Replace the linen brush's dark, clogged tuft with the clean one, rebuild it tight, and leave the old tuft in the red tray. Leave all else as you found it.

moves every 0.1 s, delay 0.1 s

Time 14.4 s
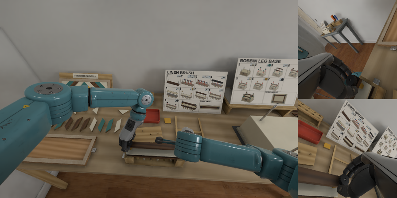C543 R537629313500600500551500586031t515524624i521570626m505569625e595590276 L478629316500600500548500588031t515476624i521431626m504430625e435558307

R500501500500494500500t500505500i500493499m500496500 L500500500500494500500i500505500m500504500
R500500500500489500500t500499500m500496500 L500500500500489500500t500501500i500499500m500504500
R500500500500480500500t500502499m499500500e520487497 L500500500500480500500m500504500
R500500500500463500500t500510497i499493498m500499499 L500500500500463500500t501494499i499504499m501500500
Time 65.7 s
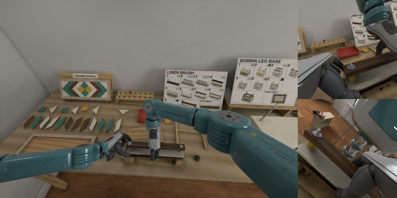C543 R507644315500600500495500400050t516514624i521579626m505579625e553573296 L476643316557582497495500400033t515486624i516422626m506455563e383580267

R500497499 L500498500
R500497499
hold
hold
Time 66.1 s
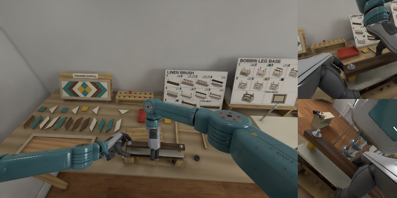C543 R507644314500600500495500400050t516514624i521579626m505579625e554573296 L476643316557582497495500400033t515486624i516422626m506455563e383580267

R500494499500500499500 L499497499500499499500
R500491499 L499494499
R500490499500500499500 L499493500
R500493499 L500494500
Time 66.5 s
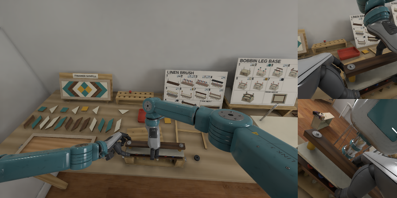C543 R507641314501600500495500400050t516514624i521579626m505579625e554572297 L476641316558581498496500400033t515486624i516422626m506455563e383580266

R500495499
hold
hold
hold
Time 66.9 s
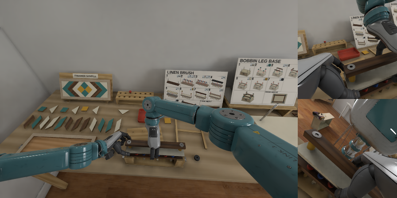C543 R507640314501600500495500400050t516514624i521579626m505579625e555572297 L476640316558581498496500400033t515486624i516422626m506455563e382579266

R500492500 L500493500
R500485500 L500487500500500499500t502475496
R500483499 L500485500
R500486499 L500488500
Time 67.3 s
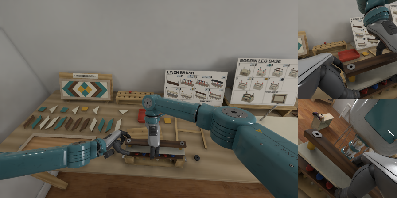C543 R507637314501600500495500400050t516514624i521579626m505579625e556570297 L476636316559581498496500400033t515486624i516422626m506455563e382578266

L500493500
R500496500
R500498500500499499500
hold
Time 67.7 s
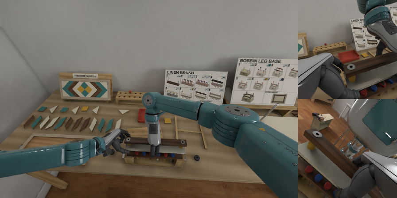C543 R507634314501600500495500400050t516514624i521579626m505579625e557569298 L476634316559581498496500400033t515486625i516422626m506455563e381576267

hold
R500493500500500501500 L500494500
R500486500 L500487500500499501500
R500482500 L500482500
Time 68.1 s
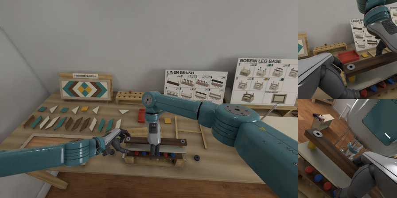C543 R507632315501600500496500400050t516514624i521579626m505579625e557569298 L475632316559581498496500400033t515486625i516422626m506455563e381576267

R500481500 L500482500
R500480500 L500481500
R500481500e504489504 L500482500
R500486499e502491503 L500486500
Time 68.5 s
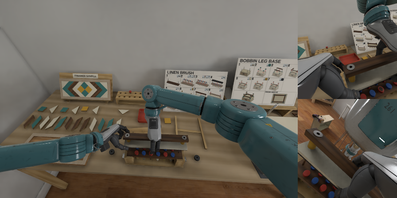C543 R507624315501600500496500400050t516514624i521579626m505579625e559565299 L476624316558581498497500400033t515486625i516421626m506455563e379573267

R500490500e501494502 L500491500
Re500497501 L500495500t503475495
R500498500
hold
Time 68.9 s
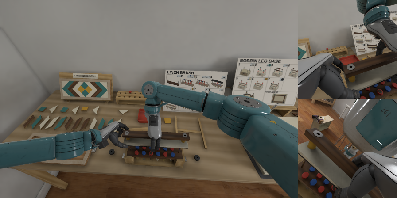C543 R507621315501600500496500400050t516514624i521579626m505579625e560563300 L476621316558581498497500400033t515486625i516421626m506455563e379571268

hold
Lt501488499i500511499
Lt500501500i500501500
Li500499500
Lt500501500i500499500
Lt500501500i500498500
L500500500t500502500i500498500
Lt500504500i500495500m500501504
Li500497500m500501506
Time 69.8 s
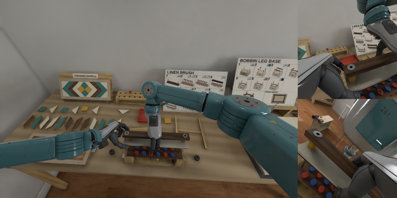C543 R507621315501600500496500400050t516514624i521579626m505580625e560563300 L475621316558581498497500400038t515490625i516418626m506455563e379571268

Lt500501500m500500506
Lm500500506
L496499500m500500506
L488497501
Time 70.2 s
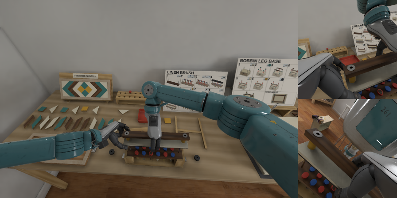C543 R507621315501600500496500400050t516514624i521579626m505580625e560563300 L475621316558581498497500400041t515492625i516415626m506456571e379571268

L482495501i499500500
L481495500
L486496500
L493498500
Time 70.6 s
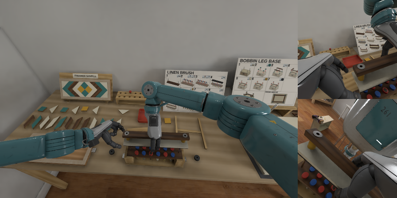C543 R507621315501600500496500400050t516514624i521579626m505580625e560563300 L468619316558581498497500400041t515492625i515415626m506456574e375566264

hold
hold
hold
R511493499 Lt500499500i500501500
R524487499 Lt500493500i500506500
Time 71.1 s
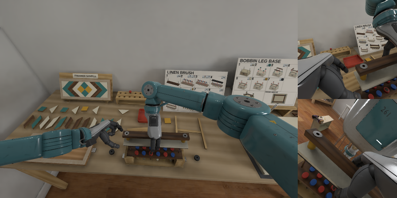C543 R507621315501600500496500400050t516514624i521579626m505580625e560563300 L467619316558581498497500400041t515492625i515415626m506456574e374565263

R536486501 Lt500489500i500510500
R543489503 L501500500500502502500t500490500i500511500
R546494504e538494494 L503500501501507509500t500490500i500512500e504494513
R547498504e536494493 L507499501502514518500t500492500i500507500
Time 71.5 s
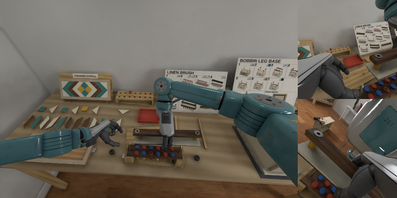C543 R520616315501600501496501400050t516514624i521579626m505580625e573561300 L467619316557582498496500400027t515482625i515424626m506456574e374565263

R548500505e534494491 L515499500505522526500t501499499i501505499
R548499505e532488491 L523501497508527530500t501491498i501511497m500500498
R547499505e529487491 L531502495509526524500t501500500i500502500m500500501
R547499505e527491489 L537504494508523515500t500493499i500506499m500500499
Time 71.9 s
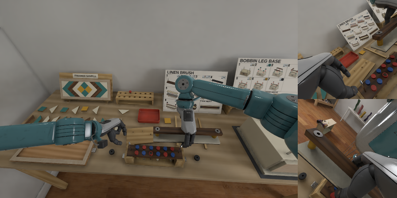C543 R541616317501600500496500400050t516514624i521579626m505580625e588557296 L472620316525596492467501406015t515475624i516435625m506456573e382563277

R547499505e525495488 L539505494506520509500t501487497i502511497m500500497
R547499505e524496487 L540505494505517505500t500501501i500496501m500500501
R547499504e521491489 L540505493505516503500m500500502
R546499504e518487490 L538504493505516503500t499508502
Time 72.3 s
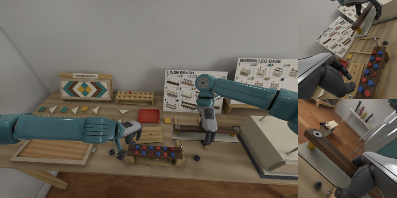C543 R561616319501600500496500400050t516514624i521579626m505580625e600555291 L488622314507600497440502420002t516466623i517442623m506456572e396566291

R540499504e514491492 L532503494504514503500i499497500
R532499504e510496493 L524503495503510502500
R518499502 L513502498502506500500
R506498500
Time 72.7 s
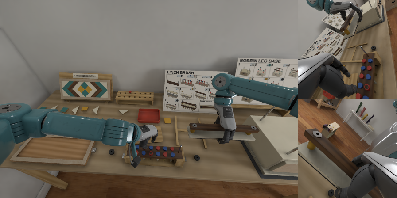C543 R578616321501600500496500400050t516514624i521579626m505580625e606551287 L501623311503600502425504434014t515474625i515433625m506456574e408567298

hold
hold
hold
hold
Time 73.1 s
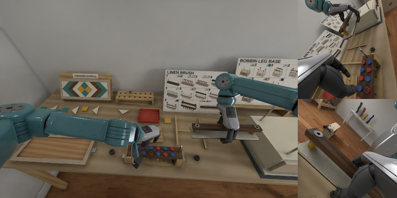C543 R580616321501600500496500400050t516514624i521579626m505580625e607551286 L502624311504600503424505436014t515474625i515433625m506456574e409567298

hold
L500512499
L500526499
L500538499
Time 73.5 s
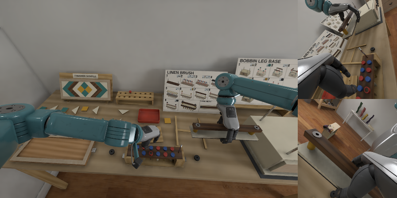C543 R580616321501600500496500400050t516514624i521579626m505580625e607551286 L502625311504600503424505436014t515474625i515433625m506456574e409569297

L500542499
L500534499
L500522500
L500514500
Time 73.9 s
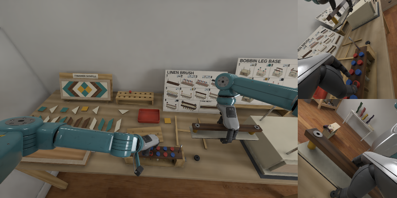C543 R580616321501600500496500400050t516514624i521579626m505580625e607551286 L502641311503600503424504436014t515474625i515433625m506456574e410578294

L500510500e502503500
L500506500
hold
hold
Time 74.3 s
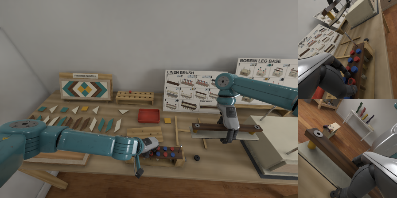C543 R580616321501600500496500400050t516514624i521579626m505580625e607551286 L502645311504600503424505436015t515474625i515433625m506456574e411579293

hold
Lt500495500i500503500
Lt500493500i500505500
hold
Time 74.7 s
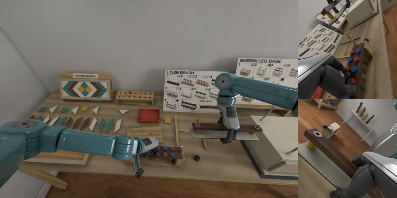C543 R580616321501600500496500400050t516514624i521579626m505580625e607551286 L502645311504600503424505436014t515474625i515434625m506456574e411579293

Lt500493499i500505500
Lt500497499i500501500
Lt501493498i501505499m500500499
Lt501490497i501508497m500500497
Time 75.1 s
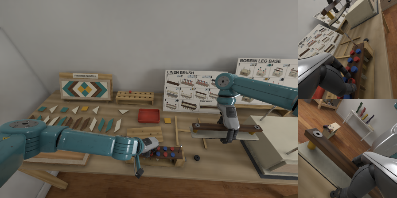C543 R580616321501600500496500400050t516514624i521579626m505580625e607551286 L502645311503600503424504436007t515470625i515438626m506456574e411579293

Lt501488497i501510497
Lm500500497
Lm500500497
Lm500500497
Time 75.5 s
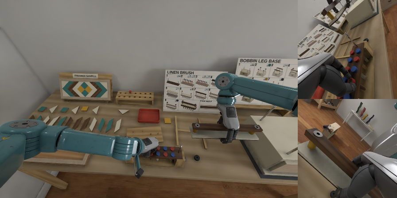C543 R580616321501600500496500400050t516514624i521579626m505580625e607551286 L502645311504600503424505436005t515468624i516440625m506456571e411579293

Lm500500497
hold
Lm500500497
hold
Lm500500497
L500498500
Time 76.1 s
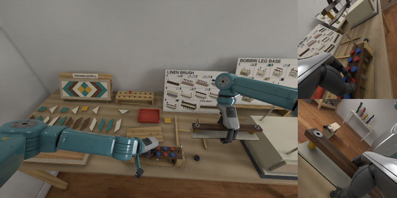C543 R580616321501600500496500400050t516514624i521579626m505580625e607551286 L502645311504600503424505436005t515468624i516440625m507456566e411579293

L500493500
L500484500m500499498
L499475500
L499466500
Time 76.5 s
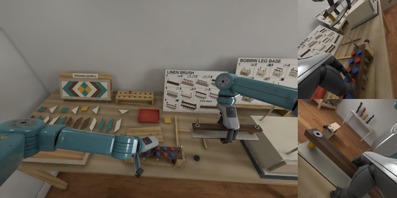C543 R580616321501600500496500400050t516514624i521579626m505580625e607551286 L502642311504600503424505436005t515468624i515439625m507456564e411578294

L500455500e497474511
L498452506499493500500e499473511
L492462523499477500500e505485508
L487476537500462500500e512497507
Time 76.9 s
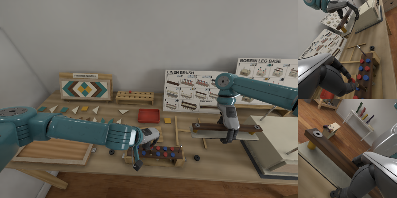C543 R580616321501600500496500400050t516514624i521579626m505580625e607551286 L502625312504600503426505433006t515468624i515439625m507455562e409569297

L485485543500455500500e519502507
L485489541500458500500e522503507
L488494532500467501500e520503506
L492497521501478501500e515502505
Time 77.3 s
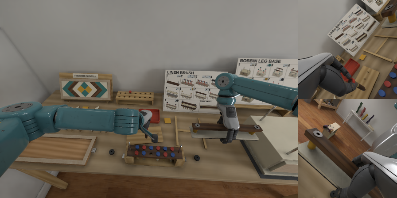C543 R580616321501600500496500400050t516514624i521579626m505580625e607551286 L496617328502600504475504403006t515468624i515439625m507455562e415568300

L497499510501489500500
hold
hold
hold
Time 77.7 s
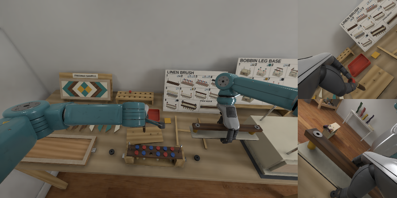C543 R580616321501600500496500400050t516514624i521579626m505580625e607551286 L494616334501600504495504400006t515468624i515439625m507455562e419569301

hold
B500501499
B501502496
L499499500 B502504493
B503506490
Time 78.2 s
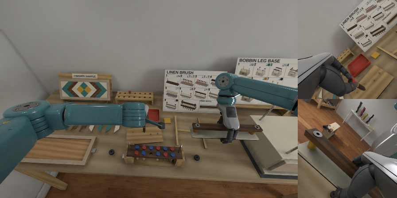C543 R580616321501600500496500400050t516514624i521579626m505580625e607551287 L494616334501600504495504400006t515468624i515439625m507455562e419569301

B504507488
B504508486
B504508486
B504508487
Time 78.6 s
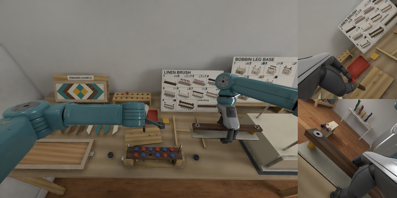C543 R580616321501600500496500400050t516514624i521579626m505580625e607551287 L494616334501600504495504400006t515468624i515439625m507455562e419569301

B504507489
B503505491
B502503494
hold
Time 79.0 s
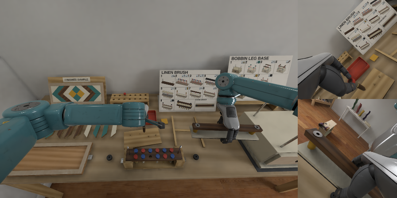C543 R580616321501600500496500400050t516514624i521579626m505580625e607551286 L494616334501600504495504400006t515468624i515439625m507455562e419569301

R500499500
B500501500
B500501499
B500501498
B501501497
